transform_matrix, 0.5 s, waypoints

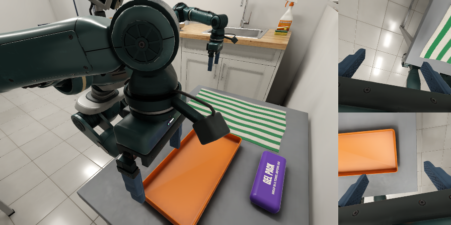R 497 -356 189, 0 0 -100, 0 -100 0, 110. L 384 383 108, 0 0 -100, 0 -100 0, 110. Base. Camera 603 -503 431, -40 70 -59, 88 48 -2
right matrix: 1.000 -0.001 -0.002 0.497 -0.001 -1.000 0.000 -0.356 -0.002 0.000 -1.000 0.189; gripper: 0.110
left matrix: 1.000 0.001 0.000 0.384 0.001 -1.000 -0.001 0.383 0.000 0.001 -1.000 0.108; gripper: 0.110
base: 0.000 0.000 0.000

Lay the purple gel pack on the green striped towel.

right matrix: 1.000 -0.002 0.000 0.497 -0.002 -1.000 0.000 -0.356 0.000 0.000 -1.000 0.189
left matrix: 1.000 0.001 0.000 0.383 0.001 -1.000 0.000 0.383 0.000 0.000 -1.000 0.108
base: 0.066 0.060 0.076
